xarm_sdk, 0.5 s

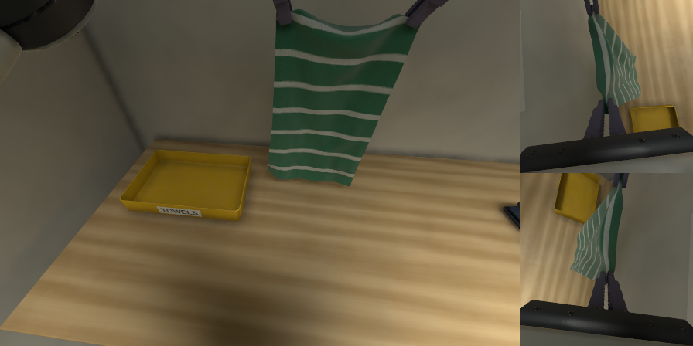R 660 -239 1312, 45 27 -85, 89 -2 46, 7. L 665 7 1312, 44 -29 -85, -88 2 -47, 10. Base. Head 6 45. Camera 151 7 1370, 71 7 -70, 10 -100 0
right.set_servo_cartesian([660.2, -239.0, 1311.6, 151.3, -14.2, 96.6])
right.set_gripper_position(49)
left.set_servo_cartesian([665.2, 7.4, 1312.1, -151.1, -14.1, -99.0])
left.set_gripper_position(67)
base.move(0.0, 0.0, 0.0)
head.move(5.6, 44.8)

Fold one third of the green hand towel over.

right.set_servo_cartesian([651.3, -238.4, 1270.5, 148.5, -13.7, 97.1])
right.set_gripper_position(55)
left.set_servo_cartesian([655.9, 8.4, 1271.2, -148.3, -13.8, -99.6])
left.set_gripper_position(34)
